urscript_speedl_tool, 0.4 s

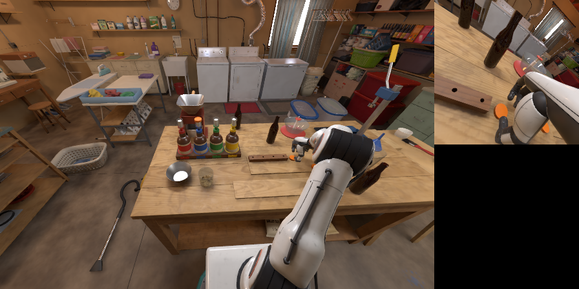R 523 708 687, 0 100 1, 17 -1 99, 30, tips 23 31 156, 23 102 158, 9 62 105, -14 57 94, -30 55 84. Base. Camera 748, 0 66 75, 100 0 0

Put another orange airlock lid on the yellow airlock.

speedl(in_tool([0.001, -0.002, 0.051, 0.00, 0.00, 0.00]), a=5)
rq_move(198)
set_thumb([0.000, 0.000, 0.000])
set_index([0.000, 0.000, 0.000])
set_middle([0.000, 0.000, 0.000])
set_ring([0.000, 0.000, 0.000])
set_little([0.000, 0.000, 0.000])
set_base([0.000, 0.000, 0.000])
